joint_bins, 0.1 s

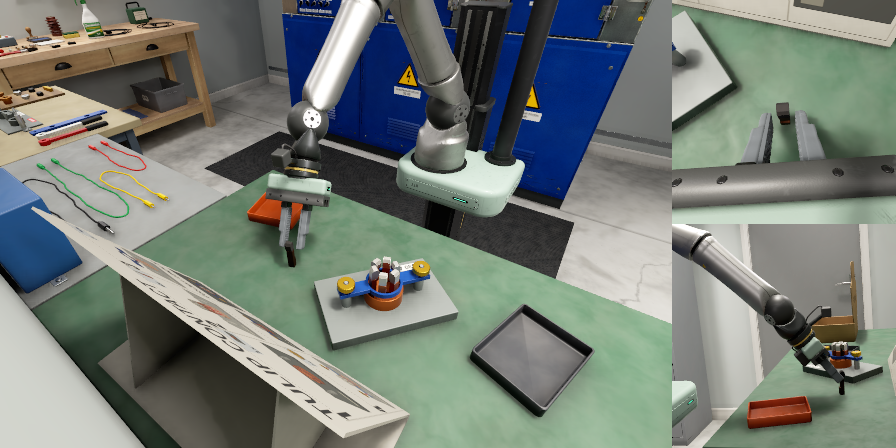R joints 27 28 20 108 31 18 120, 642 -42 51, 55 21 -81, 36 -93 0, 23. Torso joints 441. Camera 993 332 486, -63 -48 -62, -59 80 -2

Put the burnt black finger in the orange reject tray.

128 128 128 128 128 128 128 0 128
